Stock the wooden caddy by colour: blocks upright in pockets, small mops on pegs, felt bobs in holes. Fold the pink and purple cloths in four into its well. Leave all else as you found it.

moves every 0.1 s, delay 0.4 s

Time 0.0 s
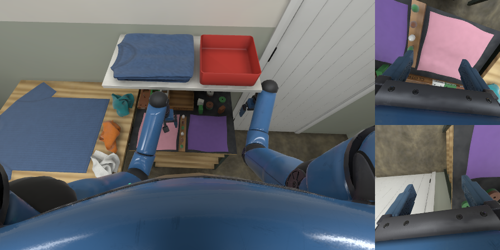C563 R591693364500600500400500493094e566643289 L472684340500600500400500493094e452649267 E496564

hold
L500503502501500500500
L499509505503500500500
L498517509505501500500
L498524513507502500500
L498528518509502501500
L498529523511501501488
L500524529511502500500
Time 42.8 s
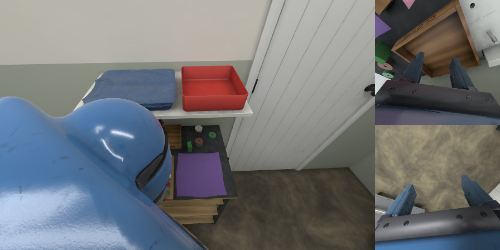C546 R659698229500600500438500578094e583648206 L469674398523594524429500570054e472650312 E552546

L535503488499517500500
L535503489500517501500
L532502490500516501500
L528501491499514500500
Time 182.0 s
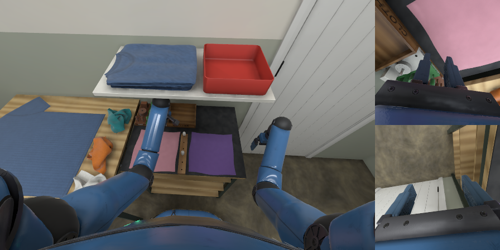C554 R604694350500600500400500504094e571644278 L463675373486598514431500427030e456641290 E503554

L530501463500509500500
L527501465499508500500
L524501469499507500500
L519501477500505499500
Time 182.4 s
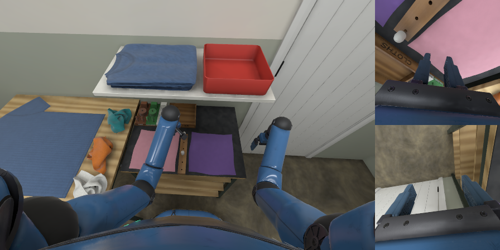C554 R604694350500600500400500504094e571644278 L477676357488598516419500442030e458646277 E503554

L514500484500504499500
L508500492
L502500497499501500500
hold
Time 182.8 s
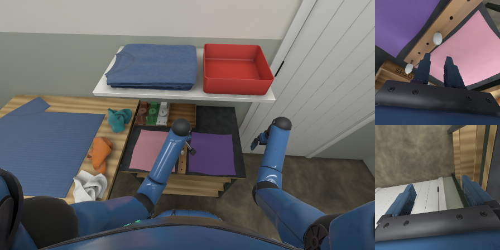C554 R604694350500600500400500504094e571644278 L489676342490598518412500453030e459649268 E503554

hold
L500502500
L500505500
L500508500
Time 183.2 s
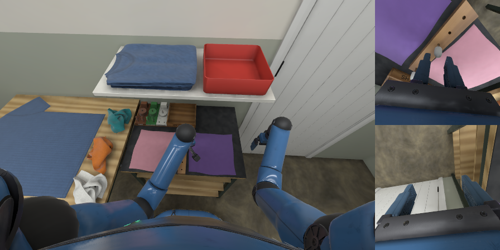C554 R604694350500600500400500504094e571644278 L493676338491598518410500456030e459650265 E503554

L500510500
L500512500
L500512500
L500512500
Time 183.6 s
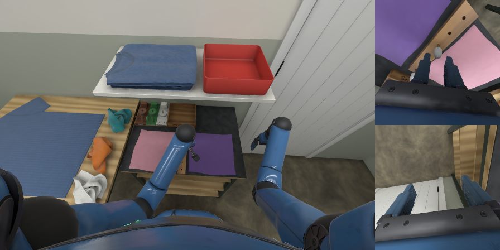C554 R604694350500600500400500504094e571644278 L493677338491598518410500456030e458650265 E503554

L500511500
L500508500
L500505500
L500503500
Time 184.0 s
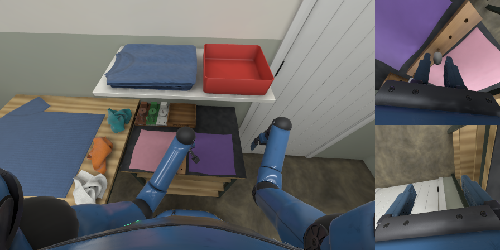C554 R604694350500600500400500504094e571644278 L493682338491598518410500456030e458650264 E503554

hold
hold
hold
L500499499500500500496
